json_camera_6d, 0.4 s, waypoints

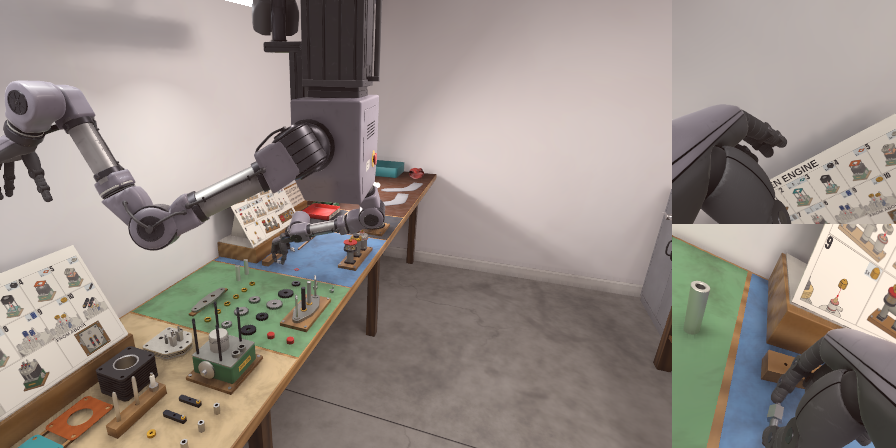R -243 156 1769, -7 96 29, -72 -24 65, 11, tips 15 28 125, 22 64 126, 5 44 66, -12 41 59, -27 39 54. L -669 -63 882, 0 94 35, 97 8 -22, 96, tips 15 12 123, 26 -105 124, 5 -106 125, -16 -106 122, -40 -102 103. Base. Camera 1618, 0 -94 -35
{"right": {"position": [-0.243, 0.156, 1.769], "rotation": [-0.692, 0.162, -0.703, -0.719, -0.244, 0.651], "gripper": 0.011, "thumb": [0.015, 0.028, 0.125], "index": [0.022, 0.064, 0.126], "middle": [0.005, 0.044, 0.066], "ring": [-0.012, 0.041, 0.059], "little": [-0.027, 0.039, 0.054]}, "left": {"position": [-0.669, -0.063, 0.882], "rotation": [0.240, -0.337, 0.910, 0.971, 0.084, -0.224], "gripper": 0.096, "thumb": [0.015, 0.012, 0.123], "index": [0.026, -0.105, 0.124], "middle": [0.005, -0.106, 0.125], "ring": [-0.016, -0.106, 0.122], "little": [-0.040, -0.102, 0.103]}, "base": [0.000, 0.000, 0.000]}

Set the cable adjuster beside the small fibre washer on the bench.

{"right": {"position": [-0.238, 0.176, 1.774], "rotation": [-0.614, 0.179, -0.769, -0.787, -0.211, 0.579], "gripper": 0.001, "thumb": [0.016, 0.034, 0.123], "index": [0.021, 0.057, 0.124], "middle": [0.005, 0.044, 0.066], "ring": [-0.011, 0.041, 0.059], "little": [-0.027, 0.038, 0.055]}, "left": {"position": [-0.670, -0.063, 0.882], "rotation": [0.239, -0.336, 0.911, 0.971, 0.085, -0.224], "gripper": 0.096, "thumb": [0.015, 0.012, 0.123], "index": [0.026, -0.105, 0.124], "middle": [0.005, -0.106, 0.125], "ring": [-0.016, -0.106, 0.122], "little": [-0.040, -0.102, 0.103]}, "base": [0.000, 0.000, 0.000]}
